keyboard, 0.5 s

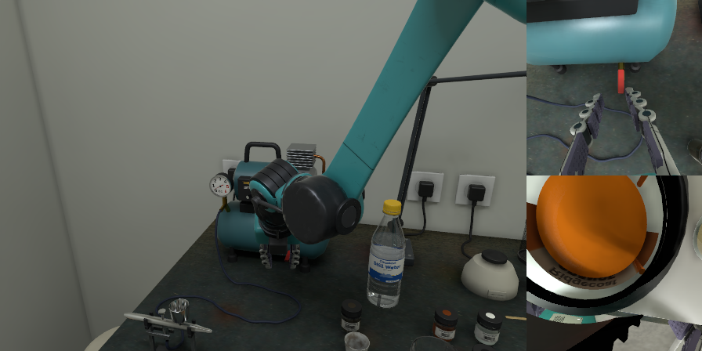R 833 128 540, 0 100 0, 96 0 -26, 116. L 28 417 656, 5 85 52, 100 -1 -7, 37. Camera 490, -1 33 94, 100 2 0

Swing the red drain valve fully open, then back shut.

L> x1
